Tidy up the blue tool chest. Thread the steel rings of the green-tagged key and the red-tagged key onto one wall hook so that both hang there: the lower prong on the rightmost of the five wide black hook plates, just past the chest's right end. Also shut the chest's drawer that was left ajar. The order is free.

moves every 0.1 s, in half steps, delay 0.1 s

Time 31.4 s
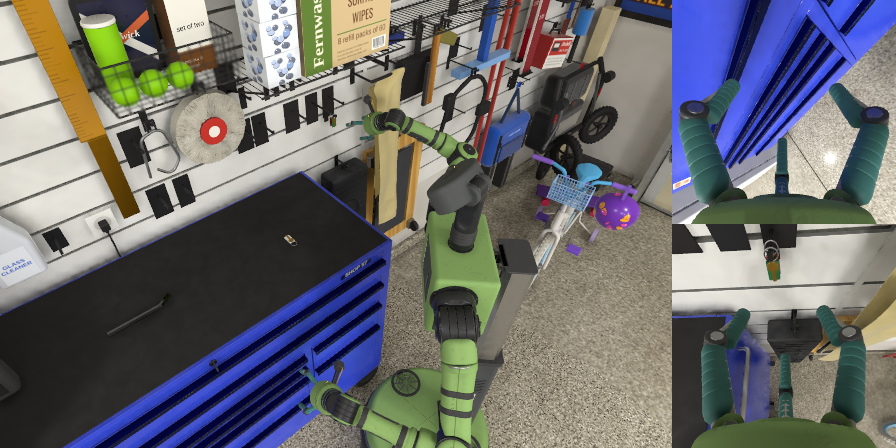C543 R516728632445551566551457575082e609728576 L473822407452565559587538530102e566786349

R534484478
hold
hold
hold
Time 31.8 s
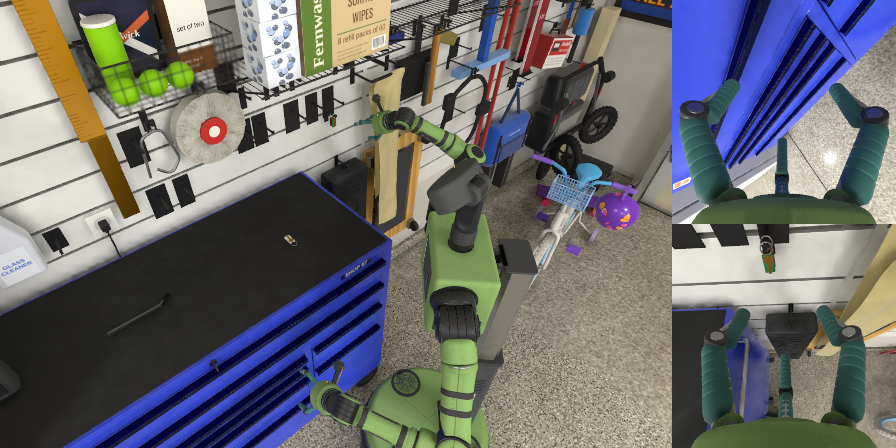C543 R524724627445552566550458575082e615728573 L473822407452565559587538530102e566786349

hold
hold
hold
R500500500
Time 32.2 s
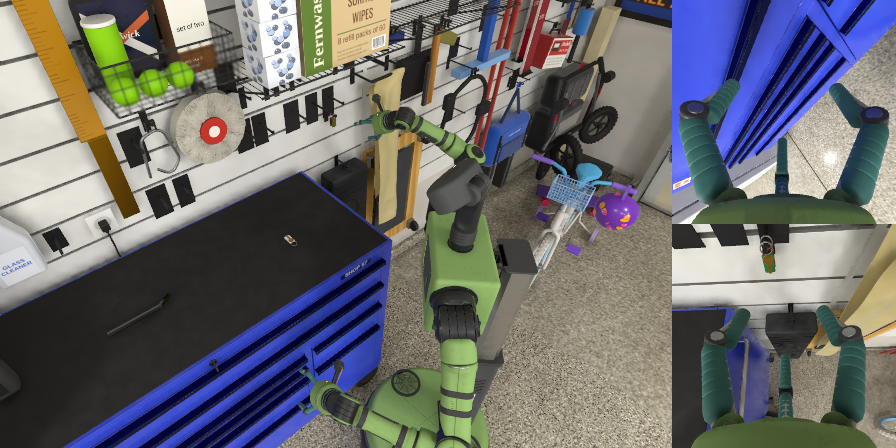C543 R524724627445552566550458575082e615728573 L473822407452565559587538530102e566786349

hold
hold
hold
hold
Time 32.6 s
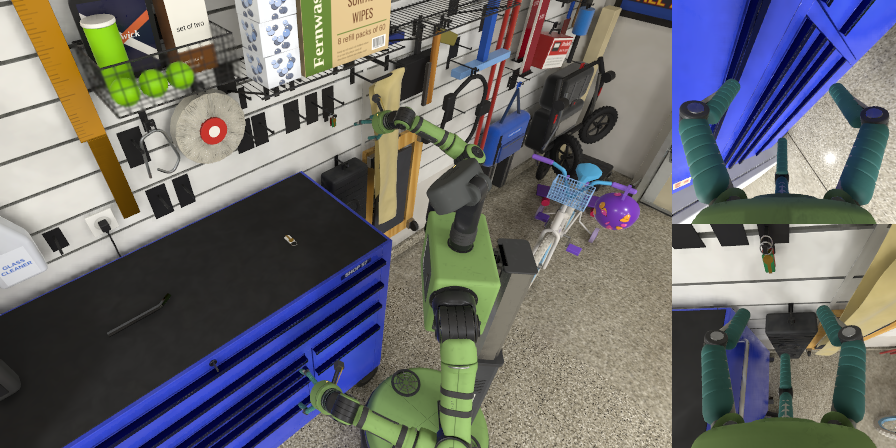C543 R524724627445552566550458575082e615728573 L473822407452565559587538530102e566786349

done
